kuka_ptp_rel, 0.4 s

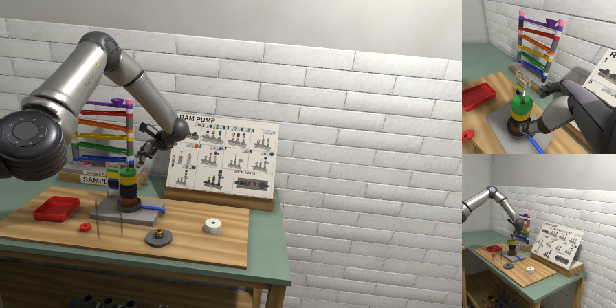R joints 132 21 -50 99 -91 70 91, 439 -388 223, 9 57 -82, 99 -16 0, 65, tips 12 2 105, 20 81 106, 5 80 105, -8 34 55. Torso joints 801. Base. Camera -521 -266 611, 85 -40 -34, -40 -91 9

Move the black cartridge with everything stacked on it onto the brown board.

PTP_REL {A1 -4.43, A2 7.49, A3 5.82, A4 -0.55, A5 9.73, A6 -3.11, A7 -1.03}
GRIP(66.7)
